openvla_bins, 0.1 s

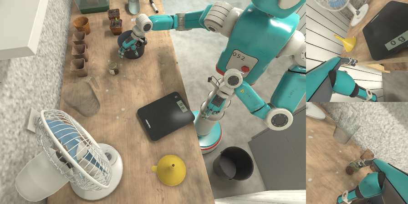R -114 -220 830, 0 67 74, -97 17 -16, 63, tips 10 -8 81, 16 69 82, 4 70 83, -6 27 44, -14 25 40. L 232 34 716, 4 46 89, 60 -72 35, 63, tips 10 8 81, 16 -69 82, 4 -70 83, -7 -27 44, -15 -25 40. Camera 738, -3 -46 -89

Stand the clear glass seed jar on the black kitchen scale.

121 125 128 122 135 139 255 128 128 128 128 128 128 128 128 128 128 128 128 128 128 128 128 128 128 128 128 128 255 128 128 128 128 128 128 128 128 128 128 128 128 128 128 128
